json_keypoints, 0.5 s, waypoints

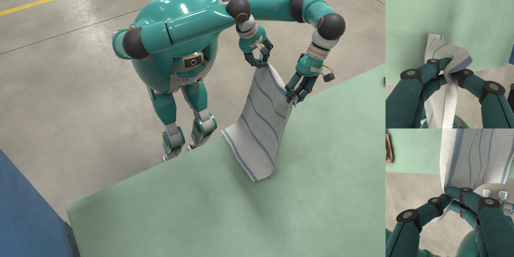R 455 114 1190, 8 43 -90, 3 -90 -43, 0, tips 0 -7 145, 12 4 146, -12 5 147. L 620 118 1163, 12 -42 -90, 0 -91 42, 0, tips 0 9 146, 12 -4 147, -12 -2 145. Base. Camera 1128 -461 1971, -55 25 -80, 46 89 -4
{"right": {"points": [445.5, 63.2, 1297.8, 454.8, 123.3, 1193.9, 455.3, 105.2, 1185.4], "thumb": [0.0, -6.5, 145.3], "index": [11.5, 3.7, 146.2], "middle": [-11.5, 4.7, 147.1]}, "left": {"points": [606.1, 167.9, 1271.6, 620.1, 108.6, 1167.7, 620.2, 126.8, 1159.3], "thumb": [0.0, 9.2, 145.7], "index": [11.5, -4.3, 147.2], "middle": [-11.5, -2.3, 145.3]}, "base": [0.0, 0.0, 0.000]}

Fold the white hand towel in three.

{"right": {"points": [448.6, 100.3, 1242.9, 455.1, 162.8, 1140.2, 455.4, 144.7, 1131.2], "thumb": [0.0, 22.8, 125.8], "index": [11.5, -17.3, 134.0], "middle": [-11.5, -20.5, 132.4]}, "left": {"points": [608.8, 193.4, 1223.5, 620.0, 145.5, 1113.6, 620.1, 164.4, 1107.1], "thumb": [0.0, -21.5, 125.8], "index": [11.5, 21.2, 132.7], "middle": [-11.5, 17.9, 133.0]}, "base": [0.0, -0.1, 0.000]}
